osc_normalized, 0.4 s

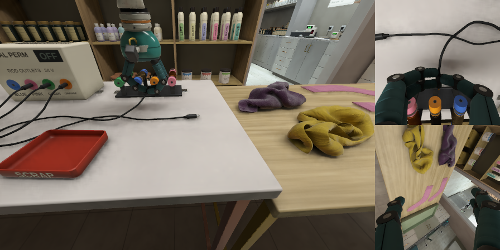R 452 -339 280, 70 -15 -70, 67 49 56, 126, tips 0 -75 146, 12 74 147, -12 74 147. L 534 193 48, 9 4 -100, -17 99 2, 3, tips 0 13 129, 12 -7 130, -12 -7 131. Base. Head 11 35. Camera 194 16 194, 80 15 -58, 19 -98 0

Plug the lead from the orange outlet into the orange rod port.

[0.000, 0.000, 0.000, 0.000, 0.000, 0.000, -1.00, 0.000, 0.000, 0.000, 0.000, 0.000, 0.000, 0.000, 0.000, 0.000, 0.095, -0.013, 0.012, 0.000, 0.000, 0.000, 1.00, 0.000, 0.000, 0.000, 0.000, 0.000, 0.000, 0.000, 0.000, 0.000, 0.000, 0.000, 0.000, 0.000, 0.000]
